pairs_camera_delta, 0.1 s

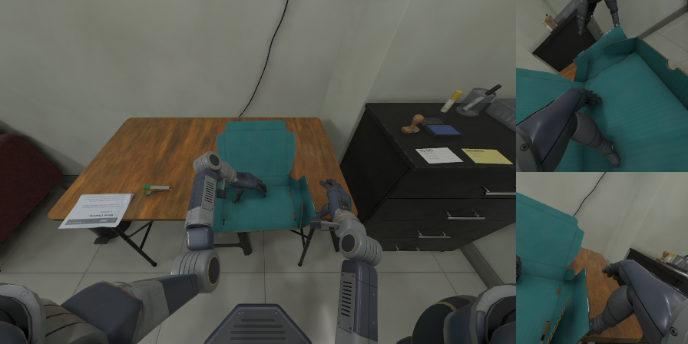R 217 94 654, -17 14 97, 27 -94 19, 96, tips 14 -13 122, 21 106 124, 4 106 125, -13 107 121, -28 105 102. L -33 103 748, 7 68 73, -97 21 -11, 96, tips 14 16 120, 21 -105 124, 4 -106 125, -13 -107 121, -28 -105 102. Base. Head 0 48. Camera 639, 0 -67 -74

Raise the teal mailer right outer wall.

R: position x=-25 y=-10 z=-8 rotation rx=-2.5 ry=+5.6 rz=-5.0 thumb thumb_x=+6 thumb_y=+0 thumb_z=+0 index index_x=-1 index_y=+0 index_z=+1 middle middle_x=+0 middle_y=+0 middle_z=+0 ring ring_x=+0 ring_y=+0 ring_z=+0 little little_x=+0 little_y=-1 little_z=+1 | L: position x=-2 y=+9 z=+7 rotation rx=-1.2 ry=-0.8 rz=+0.9 thumb thumb_x=-2 thumb_y=+1 thumb_z=+0 index index_x=+0 index_y=+0 index_z=+0 middle middle_x=-1 middle_y=+2 middle_z=+1 ring ring_x=+0 ring_y=+0 ring_z=+0 little little_x=+0 little_y=+0 little_z=+0 | head pan=-0.1 tilt=+0.0
